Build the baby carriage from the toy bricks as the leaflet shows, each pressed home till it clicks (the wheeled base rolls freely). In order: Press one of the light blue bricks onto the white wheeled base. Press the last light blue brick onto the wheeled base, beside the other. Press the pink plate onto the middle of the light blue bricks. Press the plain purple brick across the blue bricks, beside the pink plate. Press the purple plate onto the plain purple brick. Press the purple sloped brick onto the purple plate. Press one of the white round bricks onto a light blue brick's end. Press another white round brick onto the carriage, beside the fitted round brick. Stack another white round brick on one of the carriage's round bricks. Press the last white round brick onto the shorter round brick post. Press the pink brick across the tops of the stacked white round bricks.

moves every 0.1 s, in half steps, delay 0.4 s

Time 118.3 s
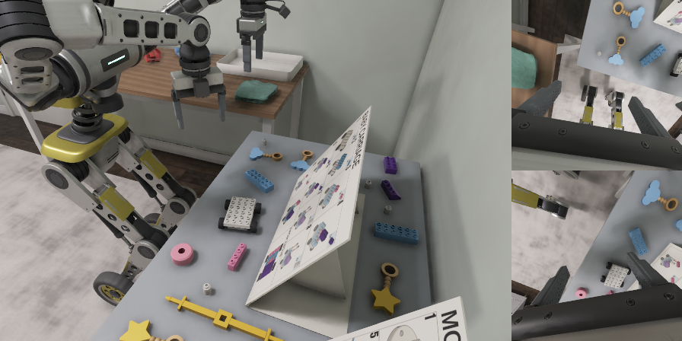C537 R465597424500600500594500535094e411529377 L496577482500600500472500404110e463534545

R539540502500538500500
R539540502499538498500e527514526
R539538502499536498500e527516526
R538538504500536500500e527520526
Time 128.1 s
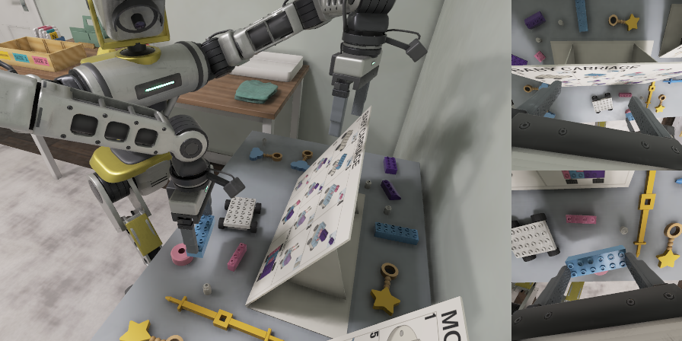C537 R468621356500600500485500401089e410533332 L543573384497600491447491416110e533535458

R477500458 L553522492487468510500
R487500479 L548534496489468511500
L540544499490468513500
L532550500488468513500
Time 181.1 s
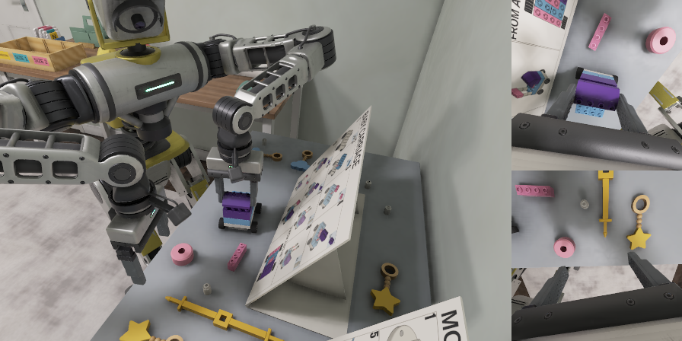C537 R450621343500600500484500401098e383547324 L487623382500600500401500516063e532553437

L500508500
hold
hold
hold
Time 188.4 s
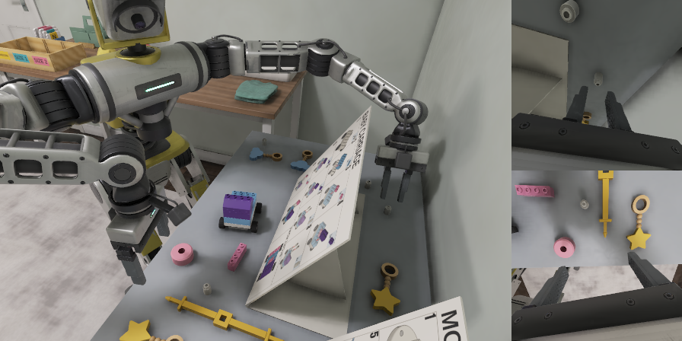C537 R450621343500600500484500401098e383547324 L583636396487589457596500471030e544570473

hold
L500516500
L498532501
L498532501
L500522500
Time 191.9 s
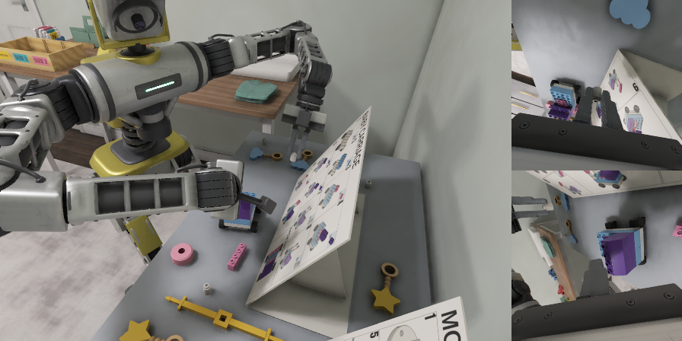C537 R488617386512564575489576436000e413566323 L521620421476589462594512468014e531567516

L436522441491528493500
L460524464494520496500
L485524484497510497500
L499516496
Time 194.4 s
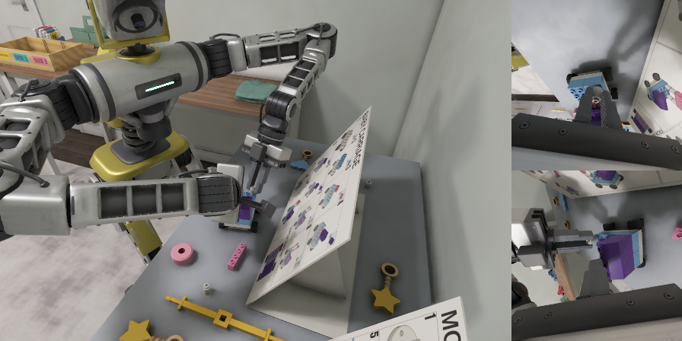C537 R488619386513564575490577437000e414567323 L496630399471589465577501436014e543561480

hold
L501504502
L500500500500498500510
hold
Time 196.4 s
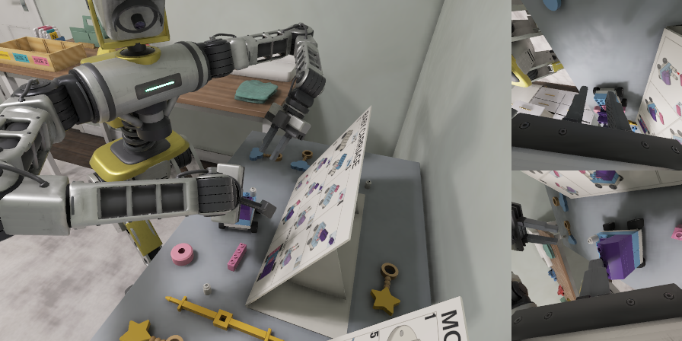C537 R488619386513564575489576436000e414567323 L505622428449581470569518430030e531569516

L495520601500500483500
L492520600498500479500
L491520598497502477500
L492522578499500481500e388506521
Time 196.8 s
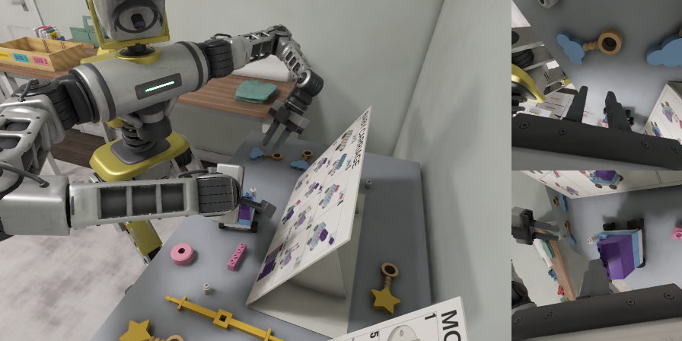C537 R488619386513564575489577436000e414567323 L507629450449581471568517428030e513574534

L496522551500500485500e424506509
L499516524
hold
hold
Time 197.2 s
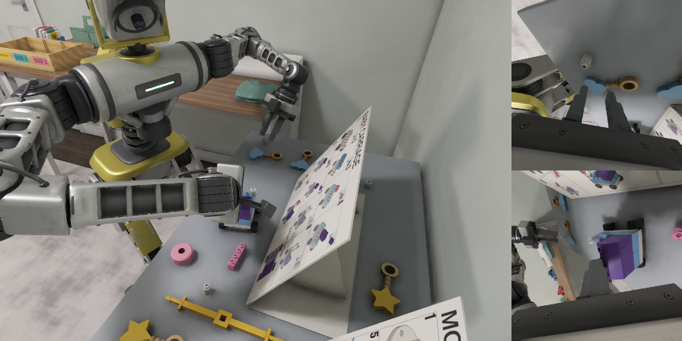C537 R488619386513564575489576436000e414567323 L506633472461586468569505428030e484578547

L500500500
L500502500
L500516500
L503532501
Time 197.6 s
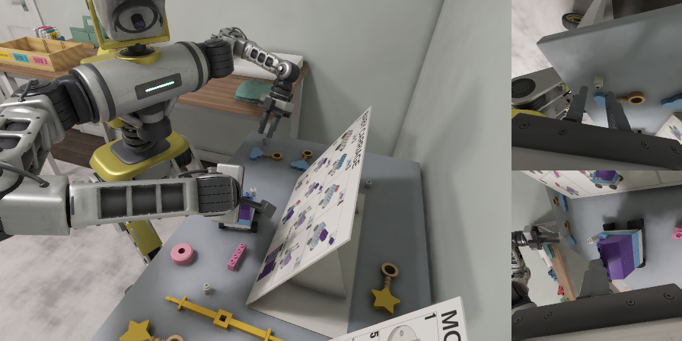C537 R488619386513564575489576436000e414567323 L505637479467589468569500428030e473578548

L503532501
L500522500
L499512498
L500504500
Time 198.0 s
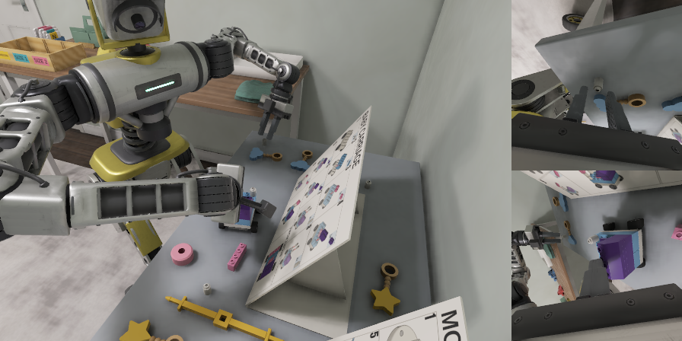C537 R488619386513564575489576436000e414567323 L505639479467589469569500428030e474578548

hold
L500500500499500498470
hold
hold
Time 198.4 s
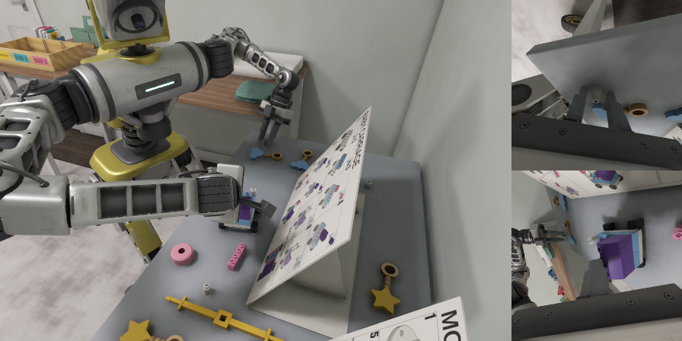C537 R488619386513564575489576436000e414567323 L505643479467589469569500428030e475578548

hold
hold
hold
hold
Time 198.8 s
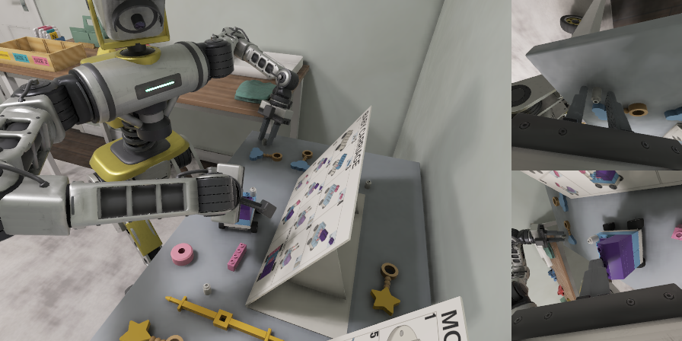C537 R488619386513564575489576436000e414567323 L505643479468589468569500428030e475578548

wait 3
L501478491500500504500e508506499
L503456475500502506500e527504498
L510452444499504509500e573504488
L513460419496506512500e607504477
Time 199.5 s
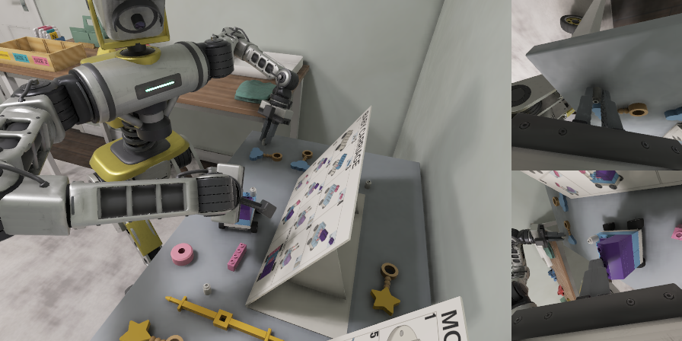C537 R488619386513564575489576436000e414567323 L505643479467589468569500428014e475578548

L514466406496506512500
L513470402496506512500
L504470402497506510500
L496470403496504506500
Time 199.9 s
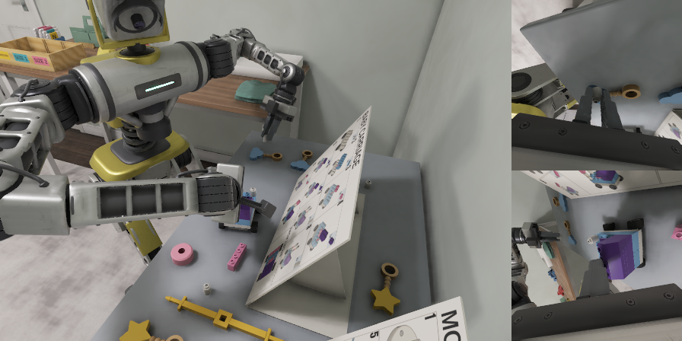C537 R488619386513565575489576436000e414567323 L506635471462587469568503426014e482579547

L486466405497504503500
L480464405
L471466406497504499500
L464470409497504497500
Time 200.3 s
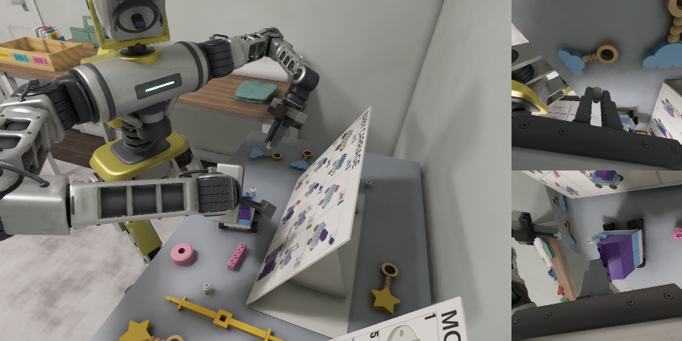C537 R488619386513564575489576436000e414567323 L508628450454583470563507423014e509576537

L456476412498502494500e559458404
L451484414501502491500
L447496416500504489500
L443510421500504489500
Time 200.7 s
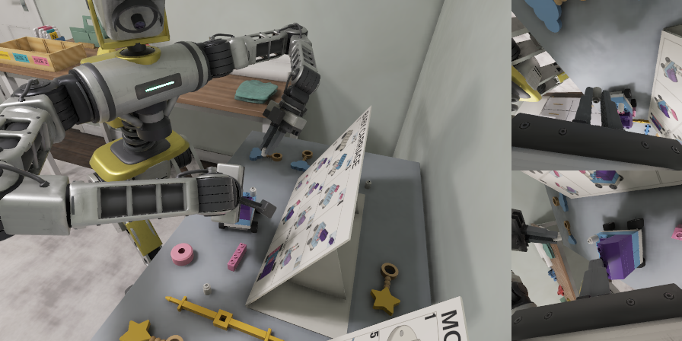C537 R488619386513564575489576436000e414567323 L503621429452583470561507421014e528569520

L447526433500502489500
L457536446500502489500e508482396
L477536470499502492500
L494528490
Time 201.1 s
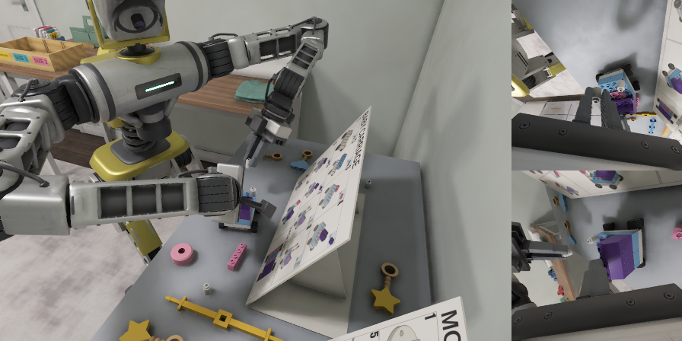C537 R488619386513564575489576436000e414567323 L492619411457586472559504419014e540560495

L500516500499500498500
hold
hold
hold
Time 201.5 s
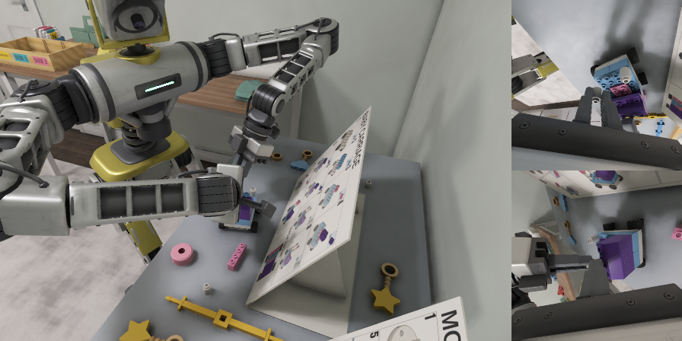C537 R488619386513564575489576436000e414567323 L484625401463589474558500418014e543556474

L502508499500498500500
L503516497
L501516497
L500510500
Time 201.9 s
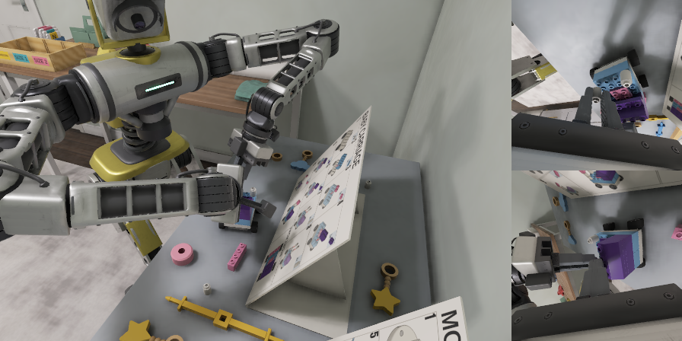C537 R488619386513564575489576436000e414567323 L484627401463589474558500419014e543557473

L501506502
hold
hold
hold
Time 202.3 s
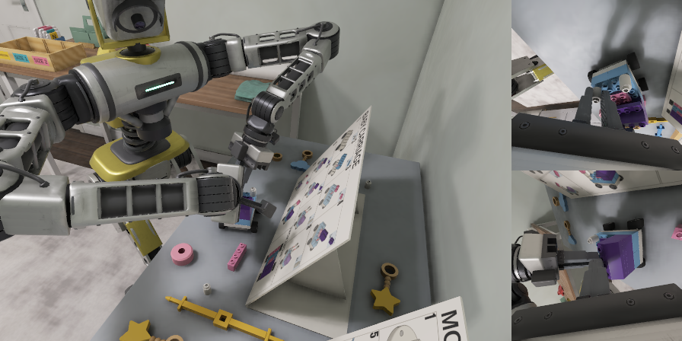C537 R488619386513564575489576436000e414567323 L484629401463589473559500419014e543558472

L502506499
L502512499
hold
hold
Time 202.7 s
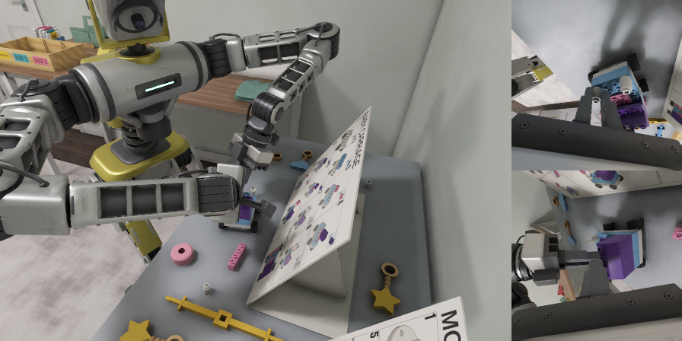C537 R488619386513564575489576436000e414567323 L484630401463589473559500419014e543559473

L500504500
L500500500501500497510
hold
L502500499500500500500
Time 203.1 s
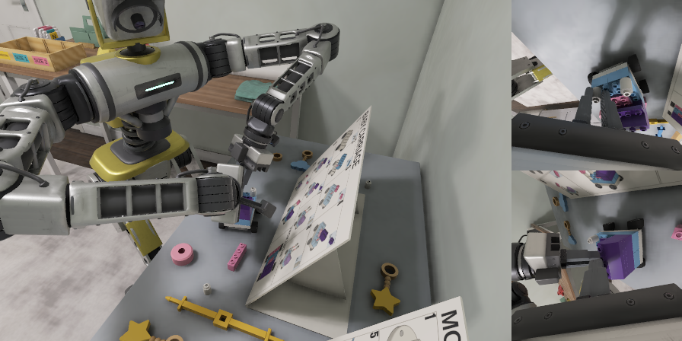C537 R488619386513565575490576436000e414567323 L484631401463589473559500419014e543559472

hold
L500496500
L506476504
L519456514501500497500
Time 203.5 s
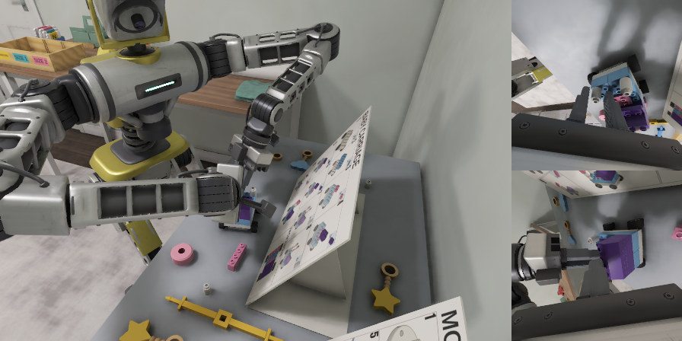C537 R488619386513564575489576436000e414567323 L484631401464589473559500419024e543559472

L546460535503500497500
L571476556502500495506e489504597
L585490568502500495500e481512611
L587498569505500496500
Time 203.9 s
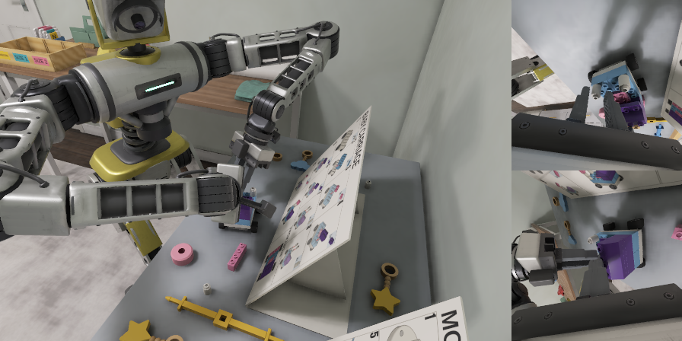C537 R488619386513564575489576436000e414567323 L485627402464589473559500419024e543558474

L589502568505498496500
L591506567504498494500
L592508565504498494500
L595510561504498494500
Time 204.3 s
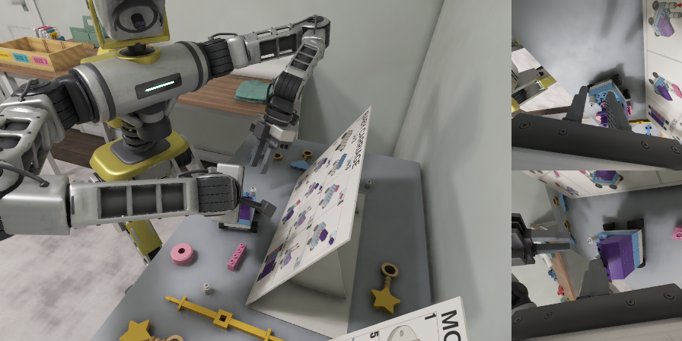C537 R488619386513564575489576436000e414567323 L501622414467591475559499419030e541558493

L597512556504498494500
L601516548506496493500
L604520540507496495500
L606522533507496495500
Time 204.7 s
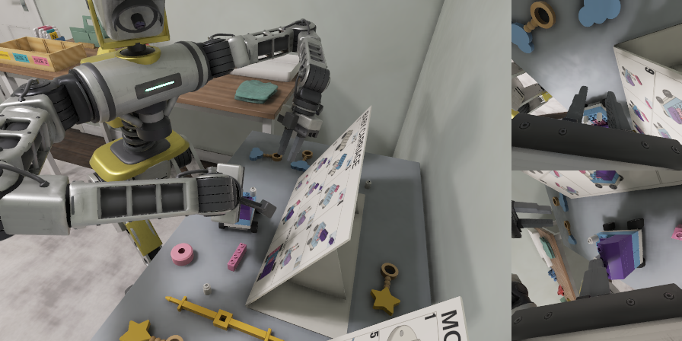C537 R488619386513564575489576436000e414567323 L520623428470593476560499420030e534565511

L607526520504494494500e514490475
L608528507504494494500
L608526490506494493500
L602526470506494493500
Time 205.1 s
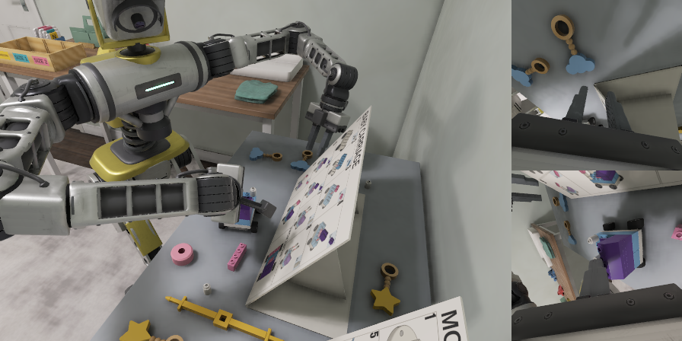C537 R488619386513564575489576436000e414567323 L542627438474594479562500422030e530568517

L584518441504494494500
L562510417504492494500
L539514424504494494500e526494408
L523520444503496497500
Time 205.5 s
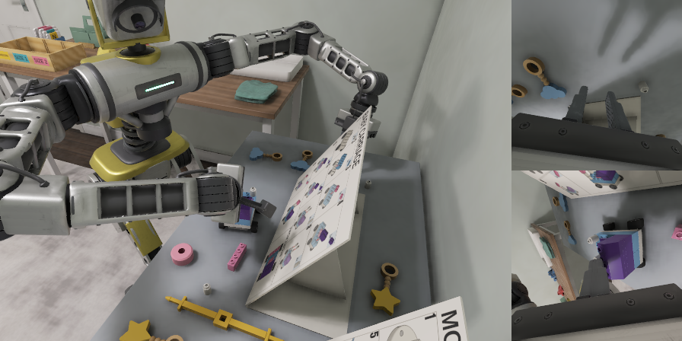C537 R488619386513564575489576436000e414567323 L565632439478596481566500424030e535565509

L512514470501496497500
hold
hold
hold
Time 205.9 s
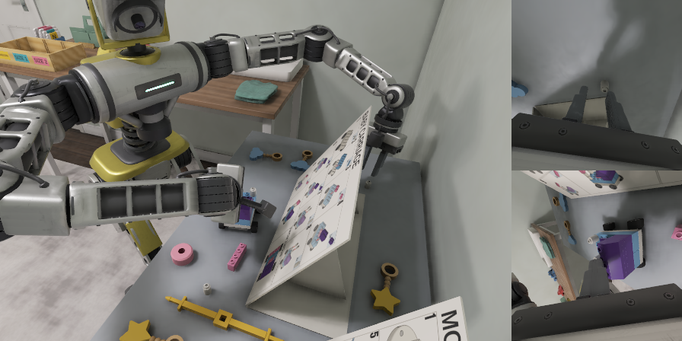C537 R488619386513564575489576436000e414567323 L577635424482597483569501427030e542564489

L499518498
L499536498
L500536500
L500524500
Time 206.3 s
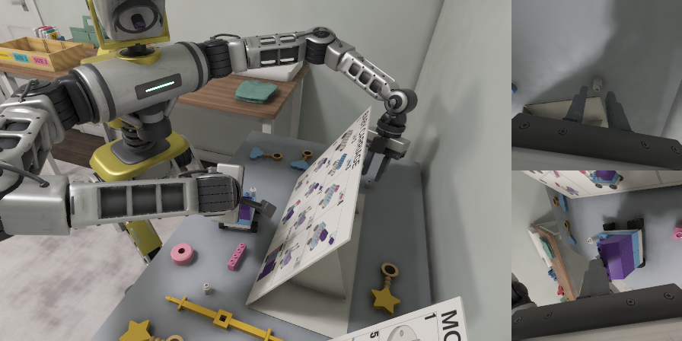C537 R488619386513564575489576436000e414567323 L578637422483597483570500428030e543564484

L500512500
hold
hold
L500500500500500500470
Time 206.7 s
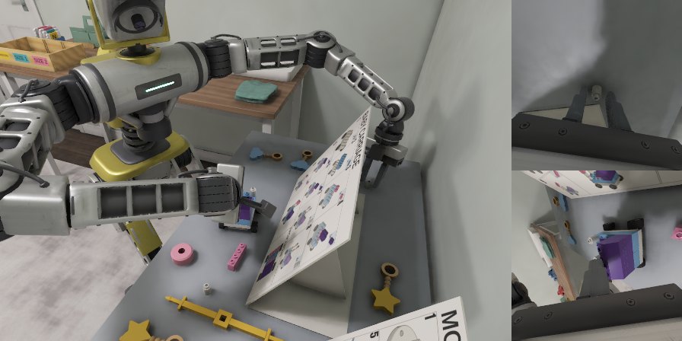C537 R488619386513564575489576436000e414567323 L578643422483597483570500428030e544567483

hold
hold
hold
hold
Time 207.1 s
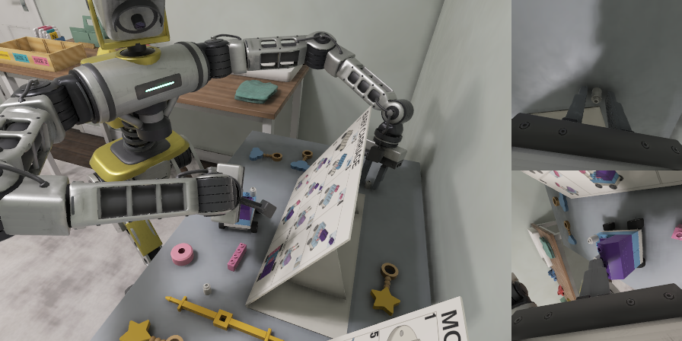C537 R488619386513564575489576436000e414567323 L578644422483597483570500428028e544567483

hold
L496478512500504500500
L490458530499508498500
L476460559497510499500
L461474582497512499500
L438476578497514499500
L417470557500514500500
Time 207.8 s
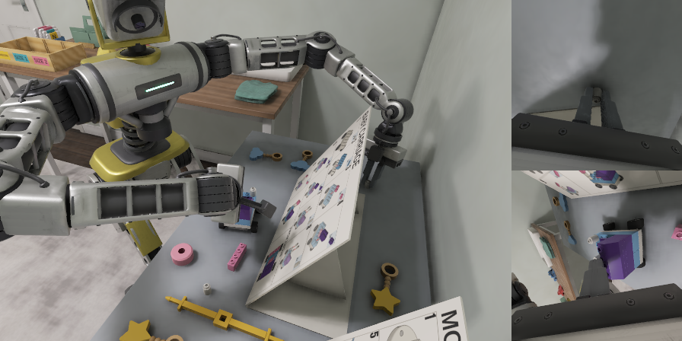C537 R488619386513564575489577436000e414567323 L578642423483597484569500427014e543567485

L403466528500512500500
L399464506500512500500
L399466484500510500500
L401468466499506503500
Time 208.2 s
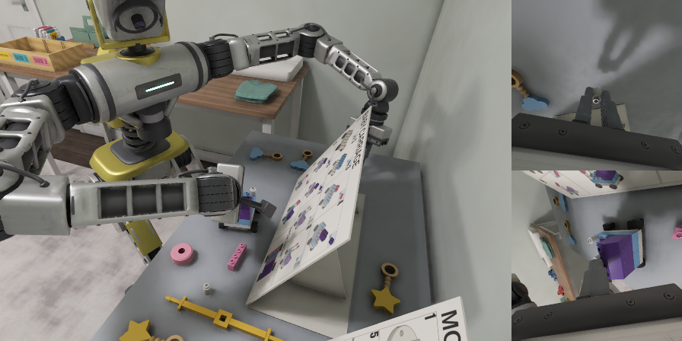C537 R488619386513564575489576436000e414567323 L569635437483597483562497422014e538565504

L404474452501504502500e511478478
L406476442501504502500
L410480437
L414484431
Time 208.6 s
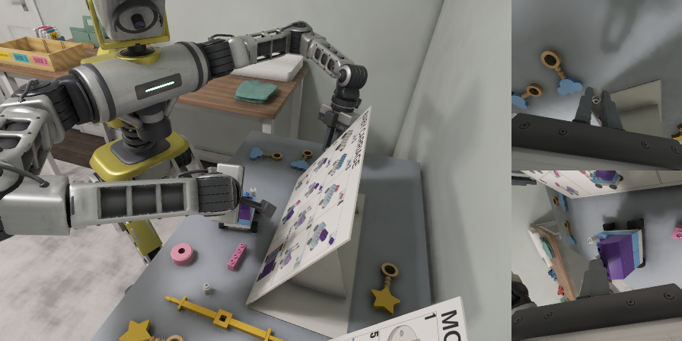C537 R488619386513564575489576436000e414567323 L548627440483597484555496417014e531567516

L417484427501498502500
L419486425501496502500
L419490425501496504500e520460398
L421492426501494504500e511460392
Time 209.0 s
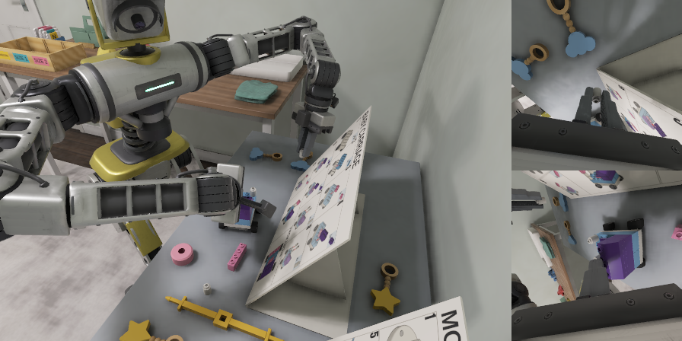C537 R488619386513564575489576436000e414567323 L528622428482597485553497415014e535562508

L426500428501492502500e503470393
L434510438501494502500e498482404
L459518460501496502500
L484520482
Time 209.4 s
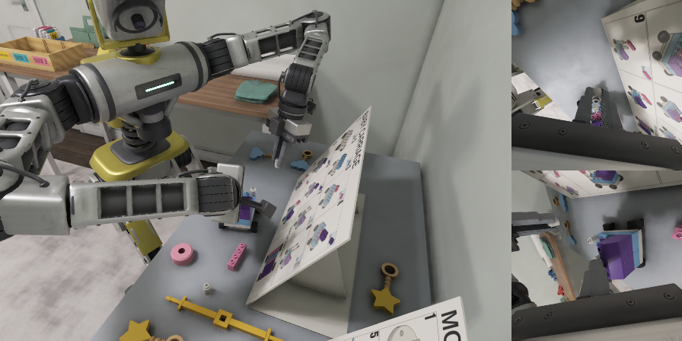C537 R488619386513564575489576436000e414567323 L510619412481597486555498416014e541554488

L499514496
L500506500
hold
hold
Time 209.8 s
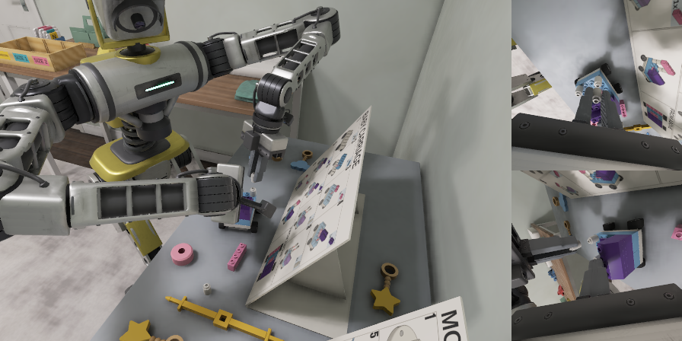C537 R488619386513564575490576436000e414567323 L496620399481597486558500419014e541549468

hold
L503508501
L503516501
L502516499
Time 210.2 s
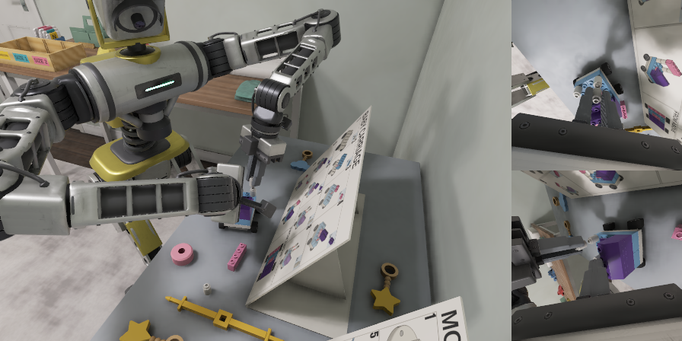C537 R488619386513564575489576436000e414567323 L496622399480597486559500419014e541550467

L500510500
L500506500
hold
hold
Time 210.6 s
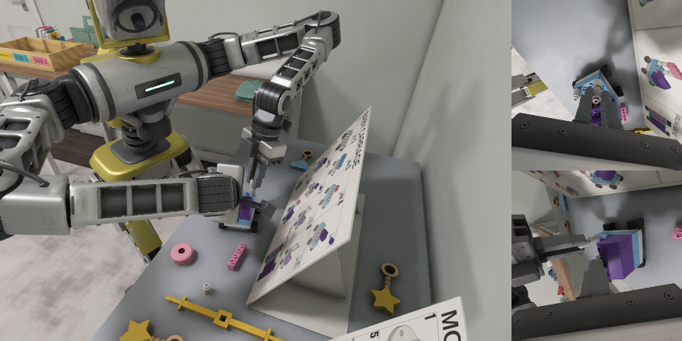C537 R488619386513564575489576436000e414567323 L496625399480597486559500419014e541551467

hold
hold
L499504503
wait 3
L500508500
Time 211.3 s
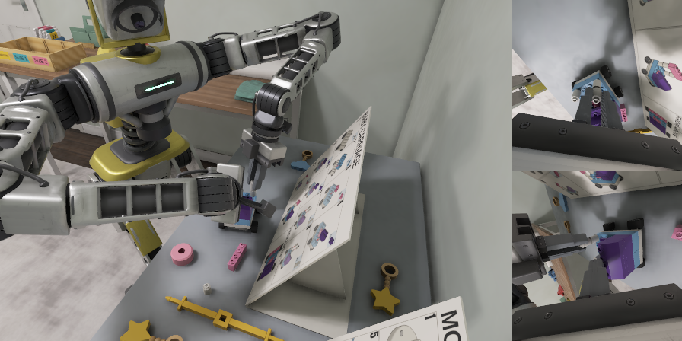C537 R488619386513564575490576436000e414567323 L496625399480597486559500419014e542552467

L500514500502500499500
hold
hold
hold
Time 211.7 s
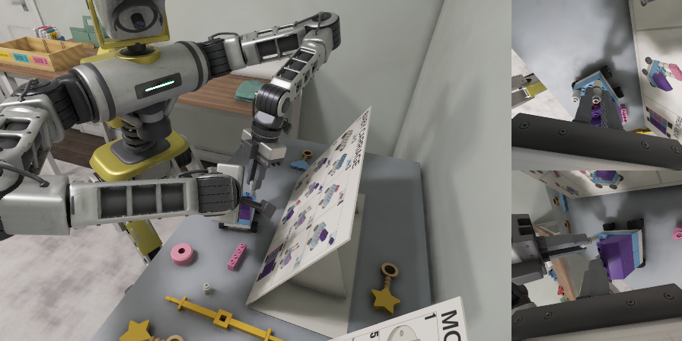C537 R488619386513564575489577436000e414567323 L496625399480597486559500419014e542552467

hold
R488486492496498501500 L500504500
R475468480492498501500 L501502502502500499510
R452462461485500500500 L501500502
